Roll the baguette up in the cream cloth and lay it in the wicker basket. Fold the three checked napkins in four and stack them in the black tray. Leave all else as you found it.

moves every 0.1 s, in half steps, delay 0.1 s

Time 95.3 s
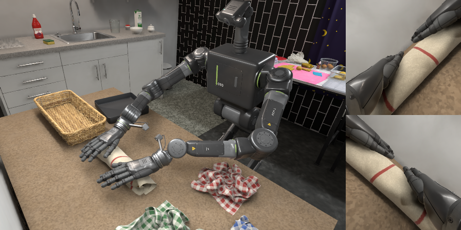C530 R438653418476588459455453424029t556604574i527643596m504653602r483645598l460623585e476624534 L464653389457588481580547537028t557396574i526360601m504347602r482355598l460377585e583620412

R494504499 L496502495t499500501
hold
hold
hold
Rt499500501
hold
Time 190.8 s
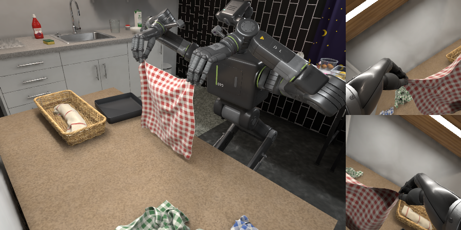C530 R472563468483590460437459434000t515544625i521554626m505546625r488547621l472549610e471550577 L517563418458590487572542556000t515458625i520448626m503451626r488453622l472451610e615564398

hold
hold
hold
R496502498 L498504495
R488510494 L492510489
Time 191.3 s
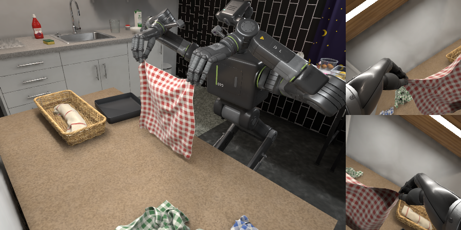C530 R472563468483590460437459434000t515544625i521554626m505546625r488547621l472549610e471550577 L517563418458590487572542556000t515458625i520448626m503451626r488453622l472451610e615564398

R480518487 L485518481
R474524485502498501500 L480522478501500498500
R472526481 L477528475
R471528478 L475530474501502498500
R471530478501500498500 L475532474501502498500
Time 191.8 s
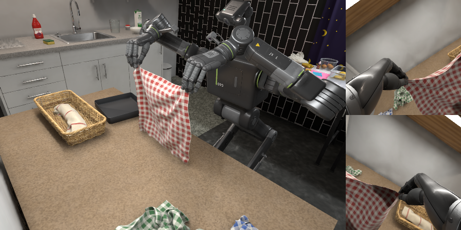C530 R466569464483590460437459433000t515544625i521554626m505546625r488547621l472549610e469553576 L513569413459590487573540556000t515458625i520448626m503451626r488453622l472451610e614567397

R472532476 L475532474501500498500
R471532478503500499500 L475534474501500498500
R472534476503500499500 L473534473501500498500
R472534476504500497500e495506479 L475534474502500496500
R472534476 L475534474
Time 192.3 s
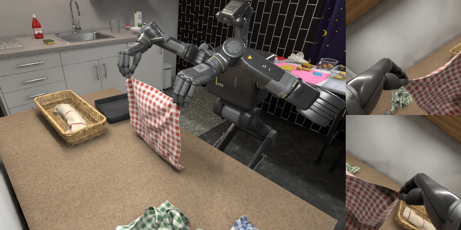C530 R458577458485591462437462433000t515544625i521554626m505546625r488547621l472549610e467557571 L506577406461591489574538556000t515458625i520448626m503451626r488453622l472451610e611572396

R473532477501500498500 L474534476503500499500
R475536478503500499500 L474534476503500499500
R473534477504498497500 L474534476502500496500
R473534477 L474534476
R473532477501500498500 L474534476501502498500e488510501
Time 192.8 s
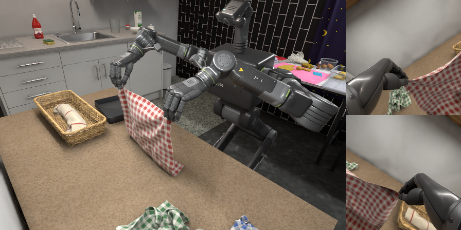C530 R451586452487593465437465431000t515544625i521554626m505546625r488547621l472549610e465559566 L499586399464593491575535556000t515458625i520448626m503451626r488453622l472451610e608576396

R473534477501500498500 L474534476501502498500
R472534476503500499500 L475532474502500496500
R472534476504500497500 L474534476504500497500
R474534476 L474534476
R473534477501500498500e498510470 L473534477501500498500
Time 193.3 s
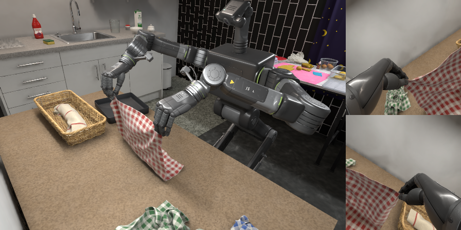C530 R444595446489594467436468430000t515544625i521554626m505546625r488547621l472549610e464563560 L492595393466594493576532556000t515458625i520448626m503451626r488453622l472451610e604579397

R473532477503500499500 L474534476502500496500
R473532477503500499500 L474532476502500496500
R473534477504500497500 L474534476
R473534477 L473534477501500498500
R477528479501498498500 L477530479501500498500
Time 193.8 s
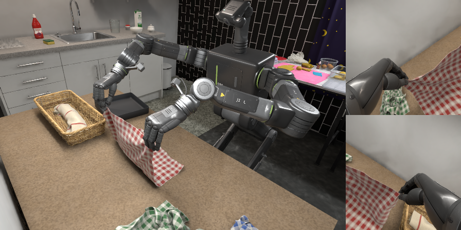C530 R437604440491595469436471429000t515544625i521554626m505546625r488547621l472549610e464566553 L486604387468595494577529557000t515458625i520448626m503451626r488453622l472451610e598583398

R481524484 L482524482501500498500
R487516486501500498500 L486516488501500498500
R491510491 L491510491
hold
R500500500
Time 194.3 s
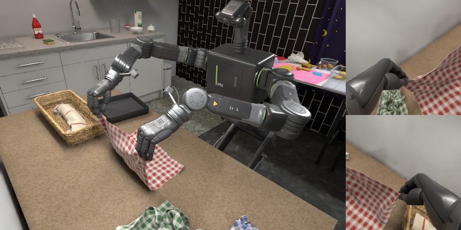C530 R433610437493595470435473429000t515544625i521554626m505546625r488547621l472549610e464569548 L482610383470595496578527557000t515458625i520448626m503451626r488453622l472451610e594586399

hold
L502498501
hold
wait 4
R508500506499500502500 L507500508499502502500
R515504514498500504500 L512502515496502503500
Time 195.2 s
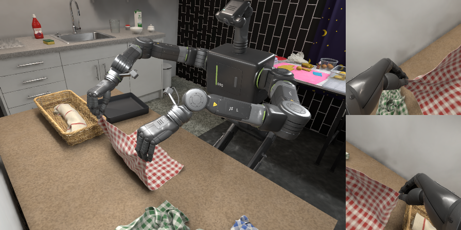C530 R433610436492595470435472429000t515544625i521554626m505546625r488547621l472549610e464569547 L481610383470595495577527557000t515458625i520448626m503451626r488453622l472451610e593586399

R522508523497502505500 L519506521495500504500
R526510529496502507500e497500528 L523508525494500504500e523504494
R529512531496502507500 L527514530493500505500
R531514532496502507500 L528514532493502505500
R533518533496502507500 L529518531493502505500
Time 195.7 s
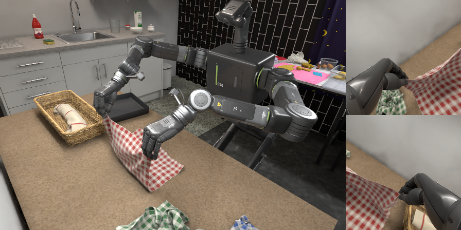C530 R437612441488594468436468430000t515544625i521554626m505546625r488547621l472549610e463570554 L485612387467594491577532555000t515458625i520448626m503451626r488453622l472451610e599587398

R534520531495502509500 L531518527495500506500
R533520533494504508500 L531520527494500508500
R535520532494504508500 L531520527495500509500
R534520531493502505500 L531522527494502508500
R532522530493502505500e499520524 L531522527495502509500
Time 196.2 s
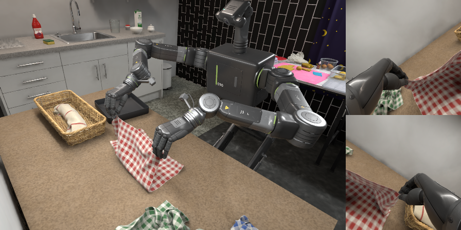C530 R445617449480591464437460434000t515544625i521554626m505546625r488547621l472549610e462575562 L492617394461591487575540553000t515458625i520448626m503451626r488453622l472451610e607593396

R532524530492502507500e500520522 L530524524495502509500e530520499
R533526528494502508500 L529524526495500509500e530520499
R531526527493502505500 L528526524494500508500e526520502
R529526526493502505500 L528526524494500508500
R529528526493502505500 L528528521496500507500
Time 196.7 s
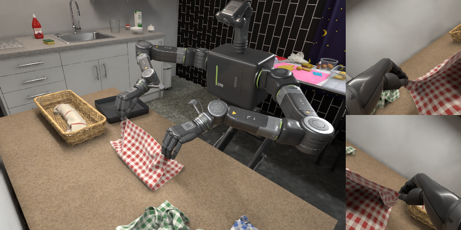C530 R452623456475587459438453438000t515544625i521554626m505546625r488547621l472549610e462581568 L499623400454587483572548550000t515458625i520449626m503451626r488453622l472451610e615598396

R529528526495502506500 L527530523496502507500
R529530526495502506500 L526530520496502507500
R527532525494502508500 L526530520496500507500
R528534524493502505500 L526532520496500507500
R527534523493502505500 L523532521495500506500
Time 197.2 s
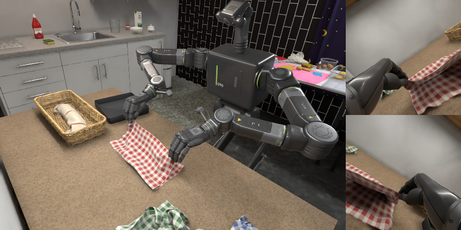C530 R459630462469583454439446442000t515543625i521554626m505546625r488547621l472549610e462588572 L505631405449583480569554548000t515458626i520449626m503451626r488453622l472451610e621605398

R524530519495502506500e502522501 L520530517495500506500
R519526516495502504500 L518524514496500507500
R514518512496502503500 L513520509
R511512510 L510512507498500504500
R506506505499500502500
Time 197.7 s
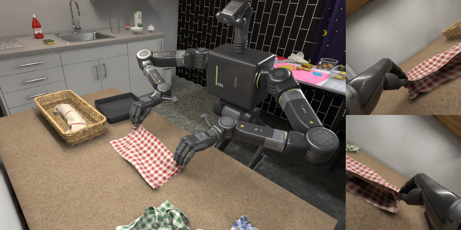C530 R464638466465580451440441446000t515543625i521554626m505546625r488547621l472549610e463594573 L510638408444580477566559546000t515458626i520449626m503451626r488453622l472451610e626611400

hold
hold
R502498501
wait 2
R504500502499500502500 L503502504
R506504505 L506506505499500502500
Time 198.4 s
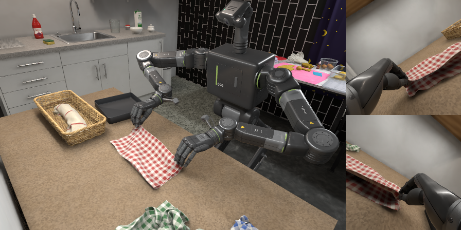C530 R464639466465580451441440446000t515543625i521554626m505546625r488547621l472549610e463595573 L510639409444579477566560546000t515458626i520449626m503451626r488453622l472451610e626611400

R511512510496502503500 L511512510498500504500
R512516511495502504500 L513514509497500505500e511508505
R515516510495502504500 L513516509497500505500
R512512508495500504500 L512514508497500505500
R510510507 L509512509
